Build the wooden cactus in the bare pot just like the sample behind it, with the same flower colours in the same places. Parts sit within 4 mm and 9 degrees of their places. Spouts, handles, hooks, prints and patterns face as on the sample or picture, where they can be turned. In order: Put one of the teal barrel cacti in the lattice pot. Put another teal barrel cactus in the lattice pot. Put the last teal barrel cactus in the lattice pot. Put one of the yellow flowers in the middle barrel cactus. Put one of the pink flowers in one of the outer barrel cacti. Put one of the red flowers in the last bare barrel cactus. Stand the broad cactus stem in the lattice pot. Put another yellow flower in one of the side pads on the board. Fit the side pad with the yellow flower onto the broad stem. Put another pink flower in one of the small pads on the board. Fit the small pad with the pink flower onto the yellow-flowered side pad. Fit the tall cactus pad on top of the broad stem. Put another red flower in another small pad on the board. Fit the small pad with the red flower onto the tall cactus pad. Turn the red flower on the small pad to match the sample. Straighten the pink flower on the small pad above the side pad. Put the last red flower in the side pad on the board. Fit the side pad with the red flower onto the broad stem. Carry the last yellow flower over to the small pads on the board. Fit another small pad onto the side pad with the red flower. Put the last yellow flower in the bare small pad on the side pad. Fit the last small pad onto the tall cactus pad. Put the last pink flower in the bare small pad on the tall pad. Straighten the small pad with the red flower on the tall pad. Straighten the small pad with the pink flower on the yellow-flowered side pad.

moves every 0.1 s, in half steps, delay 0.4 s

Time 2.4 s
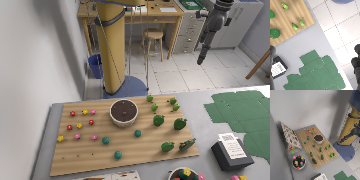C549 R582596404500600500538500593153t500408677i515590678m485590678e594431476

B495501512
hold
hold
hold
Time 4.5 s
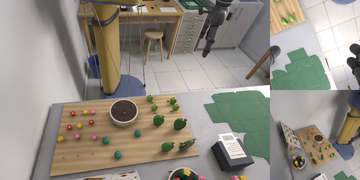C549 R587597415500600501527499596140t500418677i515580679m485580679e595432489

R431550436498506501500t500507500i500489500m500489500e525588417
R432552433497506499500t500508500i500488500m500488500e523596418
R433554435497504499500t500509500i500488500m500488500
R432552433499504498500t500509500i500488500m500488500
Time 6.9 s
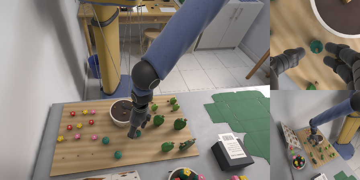C549 R508667334500600501547499588037t500469676i515529678m485529678e571505383

R499496503
R499494506
hold
hold
hold
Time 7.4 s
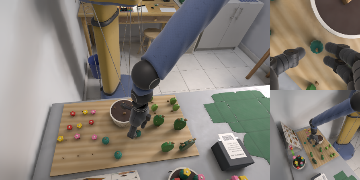C549 R508667334500600500547500589038t500469676i515529678m485529678e571505383

R501510502
R504526502
R502540503
R499546503
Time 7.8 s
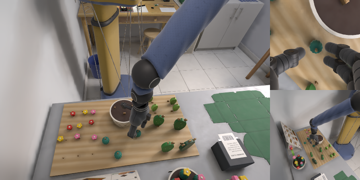C549 R508666334500600500547500589038t500469676i515529678m485529678e571504384

R499536503
R499522503e498540501
R499508503e503528505
Re497520499
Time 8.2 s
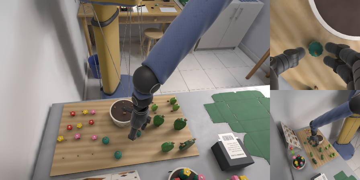C549 R509673334500600500546500589038t500469676i515529678m485529678e571509383

hold
hold
Rt500504500i500496500m500496500
hold
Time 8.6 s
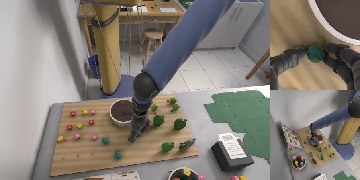C549 R509678334500600500547500589038t500469676i515529678m485529678e571515384

Rt500505500i500495500m500495500
Rt500504500i500495500m500495500
Rt500504500i500496500m500496500
Rt500499500i500495500m500501500
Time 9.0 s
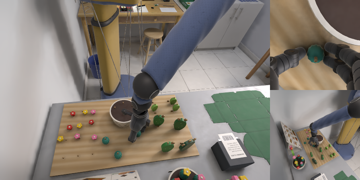C549 R509678334500600500547500589036t500470676i515528678m485528678e571515384

Rt500504499i500497499m500497499
Rt500513496i500492497m500491497
Rt500516494i500490496m500489496
hold
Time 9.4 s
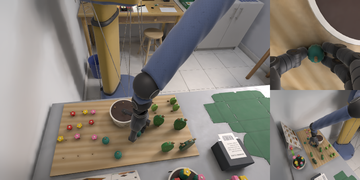C549 R509678334500600500547500589027t500474677i515523678m485523678e571515384

Rt500514495i500489497m500488497
hold
hold
R499470503500496500500
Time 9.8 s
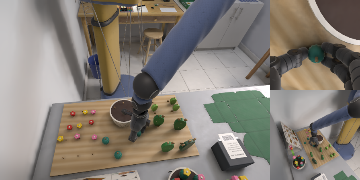C549 R509678334500600500547500589024t500476676i515522678m485523678e571515384

R498440501500490500500
R498412504500482500500t500515495i500488496m500487496
R496398508500472500500t500517494i500486495m500485495
R487398524502468499500t500519492i500485494m500484494
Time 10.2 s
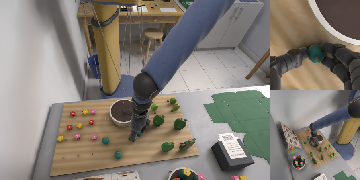C549 R509677334500600500546500589023t500477676i515521678m485522678e571515384

R475414544503466501500t500520492i500484494m500483494
R459448567503466501500
R450478586503466501500
R444496595503468501500
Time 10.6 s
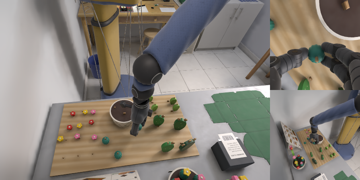C549 R509659335500600500532500595023t500477676i515521678m485522678e575505387

R442498596503468501500
R444502595502468499500e493530490
R450510586502470499500
R468524556503480501500
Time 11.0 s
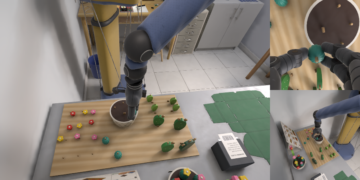C549 R500650350500600501507499600023t500477676i515521678m485522678e579501391

R485534527503488501500
R496524508
hold
hold
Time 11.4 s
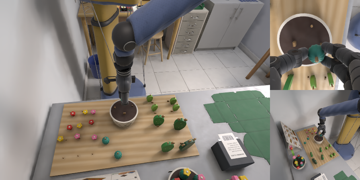C549 R490652369500600502485498599023t500477676i515521678m485522678e579507391

hold
hold
hold
R499502503499502498500
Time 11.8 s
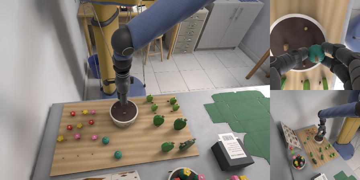C549 R489656370500600503482497598023t500477676i515521678m485522678e578512391

R499506503501502497500
R498506504
R498504501
R499504503
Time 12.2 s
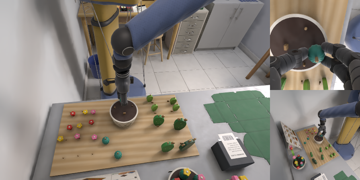C549 R489656370500600503482497598023t500477676i515521678m485522678e578512391

R499504503
hold
hold
hold
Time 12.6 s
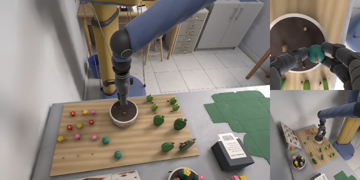C549 R489658370501600503483497598022t500477676i515521678m485522678e577513389

R498506501500502500500
R498514501
R499514503
R499512503
hold
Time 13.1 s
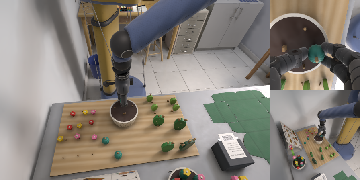C549 R489659370501600503483497598022t500477676i515521678m485522678e577514389

hold
hold
Rt500510497i500492498m500491498
R498502501t500499500i500499500m500499500
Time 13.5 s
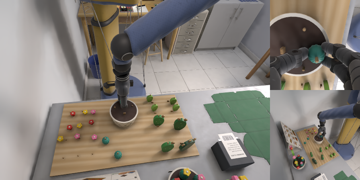C549 R489661370501600503484497599022t500477676i515521678m485522678e577516389

R498500501t500498500i500501500m500501500
R498498501t500498500i500502500m500503500
R498496501t500497500i500503500m500503500
R498490504t500495500i500506500m500505500
R498466504500502500500i500506500m500505500
R494440499500504500500
R486422476498512501500i500502500m500501500
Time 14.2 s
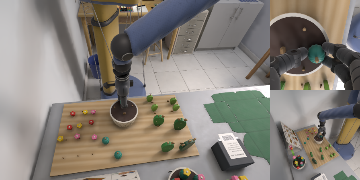C549 R489661370501600503484497599027t500474676i515523678m485524678e577516389

R475420449498520501500
R465440422500524500500t500499501
R460470404499524498500
R457500396497524499500
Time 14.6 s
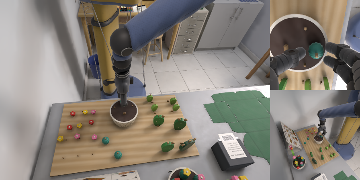C549 R489657370501600503485497599037t500470676i515529678m485529678e577511389

R459520399498524501500
R461538405497524502500
R462552414496522501500e432534447
R468568425496522501500
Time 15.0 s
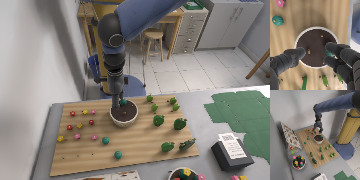C549 R482643354501600503501497600039t500469677i515530678m485530678e570502382

R471574437496522501500
R484566463497516499500
R493552483497510499500
R498528497
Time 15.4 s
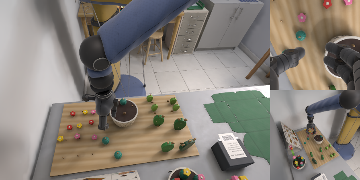C549 R475649336500600502516498599039t500469677i515530678m485530678e557506372

hold
R499496506
hold
hold
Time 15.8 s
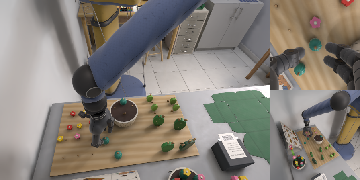C549 R470664324501600501530498595039t500469677i515530678m485530678e547514366

hold
R499510503
R499524503
R498540504
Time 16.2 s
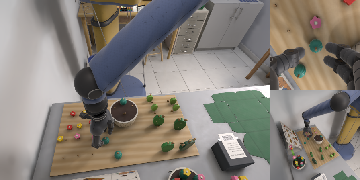C549 R470667324500600500531500595039t500469677i515530678m485530678e547515366

R498546504
R499536503
R499522503
R499508503
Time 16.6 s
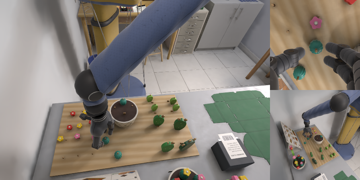C549 R470669324500600500531500595039t500469677i515530678m485530678e546517366

hold
hold
hold
Rt500505500i500496500m500495500
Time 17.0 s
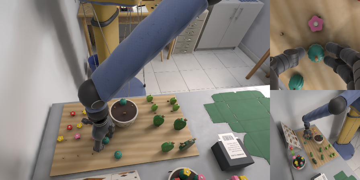C549 R470677324500600500531500595039t500469677i515530678m485530678e544522365

Rt500506500i500495500m500494500
Rt500506500i500495500m500494500
Rt500506500i500495500m500494500
Rt500501500i500495500m500499500
Ri500495500
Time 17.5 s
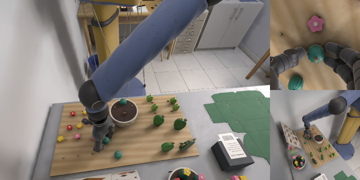C549 R470678324500600500531500595037t500470677i515529678m485529678e544522365

Rt500503499i500499500m500497499
Rt500512496i500495498m500491497
Rt500518494i500491497m500487496
Rt500517494i500489496m500486496
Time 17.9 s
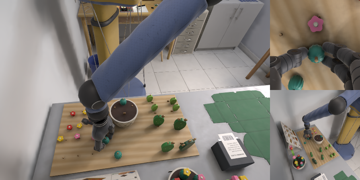C549 R470678324500600500531500595027t500475677i515523678m485524679e544522365

Rm500485495
Rt500516494i500488496
hold
Rt500517494
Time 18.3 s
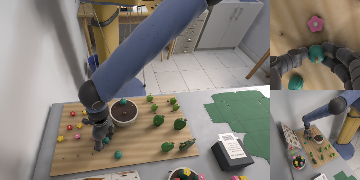C549 R470678324500600500531500595024t500477677i515522678m485524678e544523365

Rm500484495
R499492503t500518493i500487495
R502468506m500483494
R505440511i500486495
R519418528t500519492
R532408546t500521491i500485494m500481493
R545410561502500499500
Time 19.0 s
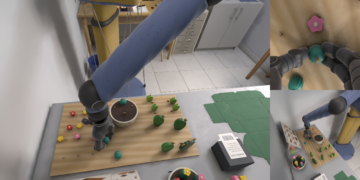C549 R470678324500600500531500595023t500477677i515522678m485523678e544522365

R549420571
R555434579502502499500
R558446584
R564462589503500498500
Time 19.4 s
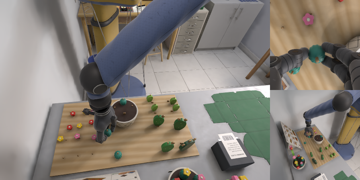C549 R474663329501600500531500595023t500478676i515522678m485523678e553511369

R565480591
R562510589
R554534577
R534548552502502499500
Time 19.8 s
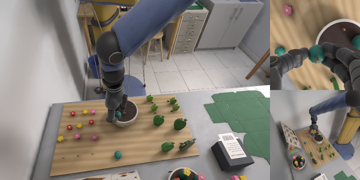C549 R485649345501600500532500595023t500478676i515522678m485523678e567499380

R514546524
R500528507
hold
R499496503
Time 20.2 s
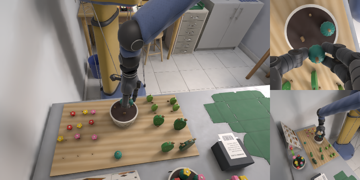C549 R499650363502600501531499595023t500478676i515522678m485523678e579498391

hold
hold
hold
R498500501
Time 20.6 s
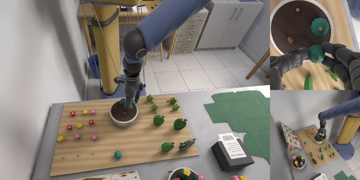C549 R501657365502600501532498595023t500478676i515522678m485523678e580503392

R499502503
R499504503
R499504503e489504488
R498506504e489504488
